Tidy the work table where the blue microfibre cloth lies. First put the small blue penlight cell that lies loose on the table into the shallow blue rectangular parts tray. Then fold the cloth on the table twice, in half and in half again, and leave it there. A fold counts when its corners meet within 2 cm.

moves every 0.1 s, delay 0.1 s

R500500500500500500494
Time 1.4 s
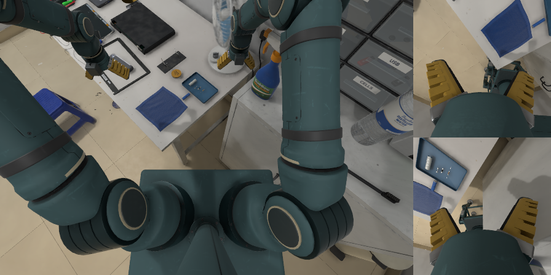C569 R530652387500600500600500500087e538545327 L415637363500600500600500499087e418529304

R493505500500503500500
R483512500500507500485
R470520500500512500500
R463526500500515500476
R458529500500517500500
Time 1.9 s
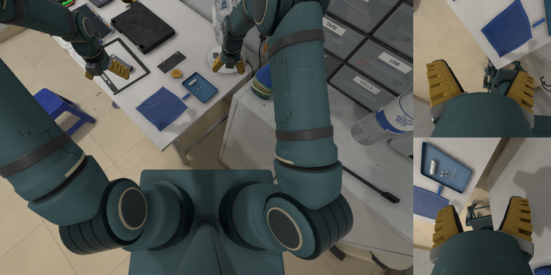C569 R521658387500600500599500487067e533548328 L415637363500600500600500499087e418529304

R457530500500518500490
R456530500500518500500
R456530500501518500489
R457530500501518500500
R457530500500518500490
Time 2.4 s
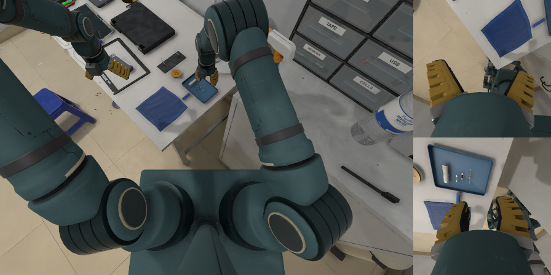C569 R499674387500600500590500456046e515563330 L415637363500600500600500499087e418529304

R458530500500518500500
R459528500501517500494
R465524499501515501500
R473518499500511501500
R485511501500507500500
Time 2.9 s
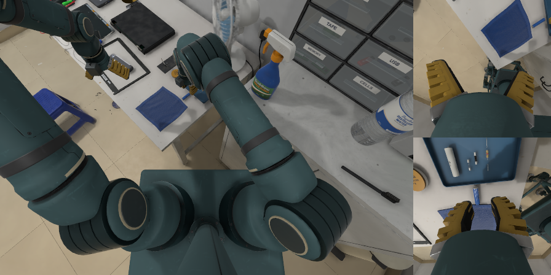C569 R478688387500600500573500431033e500582328 L415637363500600500600500499087e419529304

R492505501
R497502500
hold
hold
hold
R499512501500501501500
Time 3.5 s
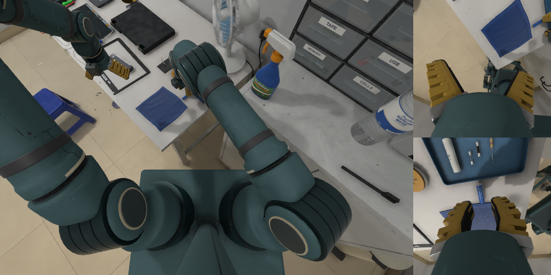C569 R475691387500600500570500429033e498587327 L414637363500600500600500499087e418529304

R499525503
R500530502500501500500
R499524502
R499519500
R500517500
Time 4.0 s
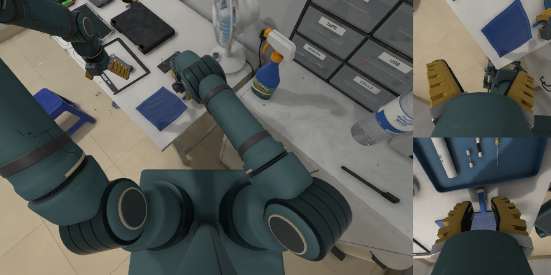C569 R475701388500600500569500428033e499599327 L415637363500600500600500499087e418529304

R500511500
R500504500
hold
R500500500500500500475
hold
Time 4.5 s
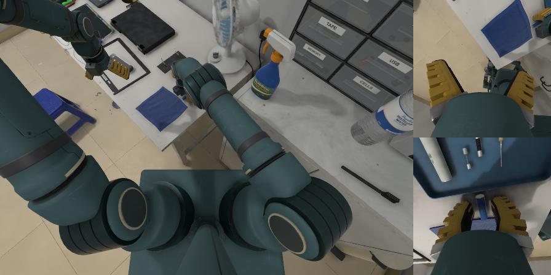C569 R474705388500600500569500428033e500604327 L415637363500600500600500499087e418529304

hold
hold
hold
hold
hold
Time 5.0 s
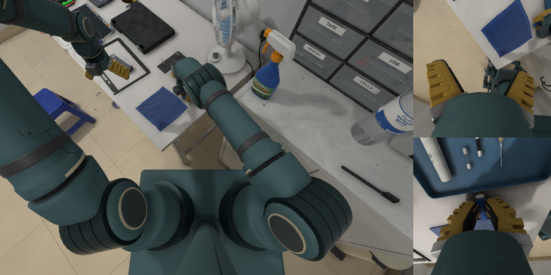C569 R474705388500600500569500428012e499604327 L415637363500600500600500499087e418529304

R500501500500500500497
hold
hold
R501488500
R503477501
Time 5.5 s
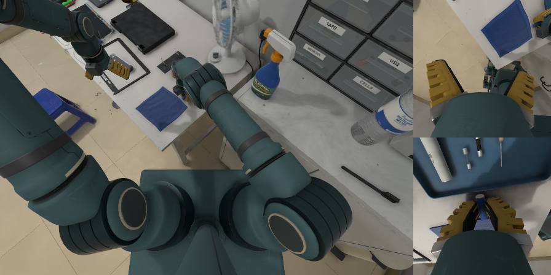C569 R475705388500600500569500428012e499604327 L414637363500600500600500499087e418529304

R512473505
R524481507
R535490510500499500500
R540497512
R543502512
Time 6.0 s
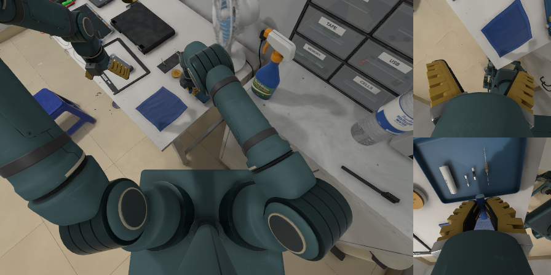C569 R486696391500600500570500428012e503591330 L414637363500600500600500499087e418529304

R541503512
R534502510500499500500
R523501507
R514500504
R506500502
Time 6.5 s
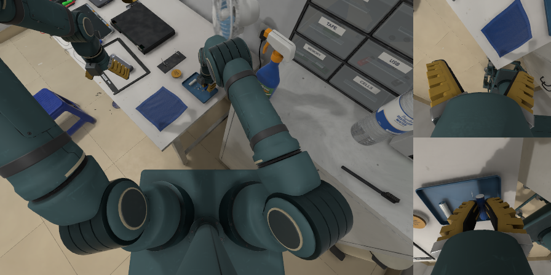C569 R502697396499600500570500429012e514591335 L415637363500600500600500499087e418529304

R502500501
hold
hold
hold
R499507500
R499514500
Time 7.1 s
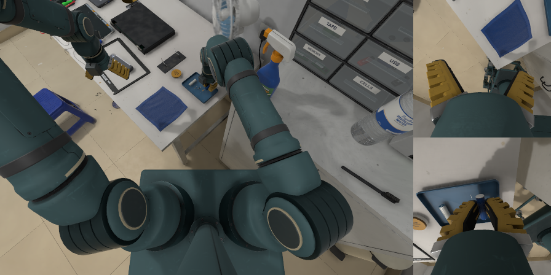C569 R504697397500600500570500429012e515591335 L415637363500600500600500499087e418529304

R500519499
R500516500500500500505
R500510499
R500503500
hold
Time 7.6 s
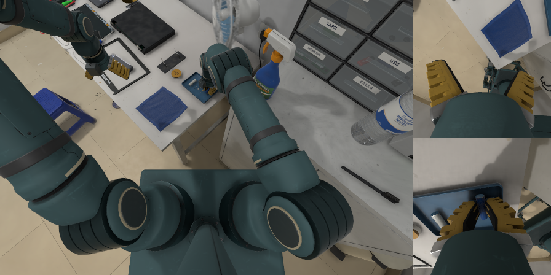C569 R504704396500600500570500429014e516598335 L414637363500600500600500499087e418529304

hold
hold
R500489500 L509511499500504500494
R500478500 L519523498500509500485
R500470499 L528534497500514500500
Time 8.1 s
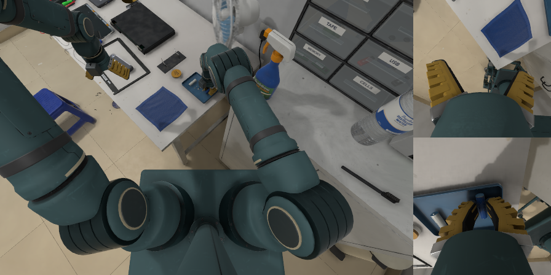C569 R504703396500600500570500429016e516597335 L416638363500600500600500497087e419529304

R503470496500500499518 L532539497500516500475
R507471491 L535542497500517500500
R511473486499500500538 L535544496500517500488
R514476481 L535543496500517500500
R515478479500500500530 L534541497501517500489
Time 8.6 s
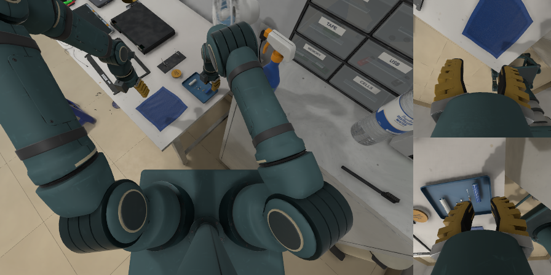C569 R506687393500600500570500429044e516578334 L432659361500600500595500469055e425539317

R517478478 L535543496500517500500
R516478479500500500515 L535542496500517500489
R513483483 L534542497500517500500
R510487486 L533540497501516500494
R506493492 L526532497501512500500
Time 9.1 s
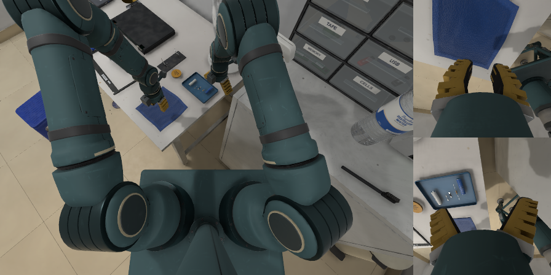C569 R514676382500600501570501429087e519561331 L450681360500600499581500442036e439554331

R503496496 L518522498500509500500
L509512499500505500500
L504505500
L502501500
L500500500500500500500
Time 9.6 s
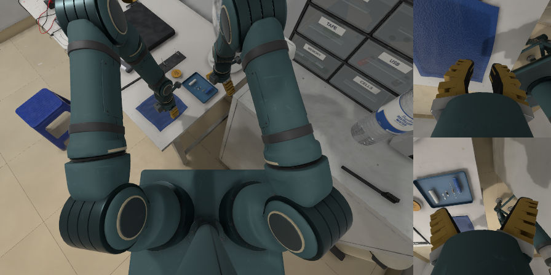C569 R516674380500600500570500429087e521557330 L459692359500600500572500431031e448563335

hold
hold
L502511498
L504523497
L504526497
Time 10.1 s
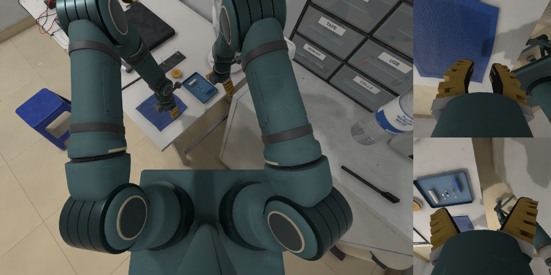C569 R516674380500600500570500429087e520558330 L459693359500600500572500431031e448564336

L502521499
L501516499
R500500500 L500514499
L500510500
L500505500
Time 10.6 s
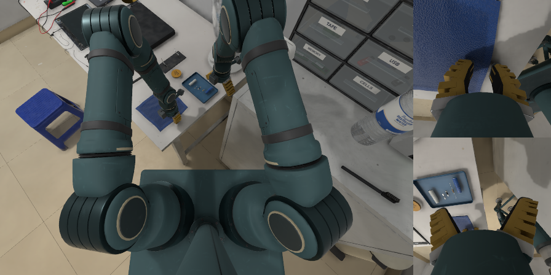C569 R516674380500600500570500429087e520558330 L460704358500600500572500431031e452574339

hold
L500502499500500499497
hold
hold
hold
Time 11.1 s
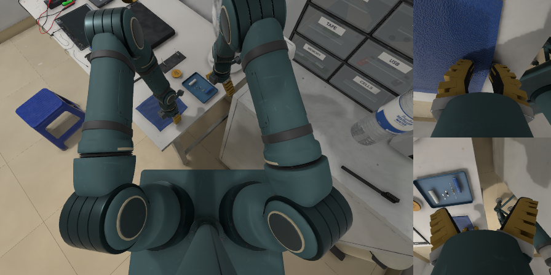C569 R516674380500600500570500429087e520558330 L460705358500600501573500431031e452574339

hold
hold
hold
L501502499499501500490
L501502499499501500490
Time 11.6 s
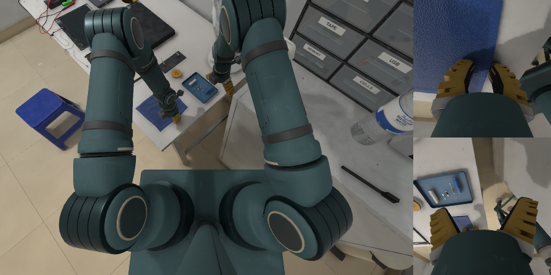C569 R516674380500600500570500429087e520558330 L460705358500600501573500431026e452574339

L501502499499500499490
L501502499500500499490
L500502499500500500493
L501502499499500500493
L501502499499500500493
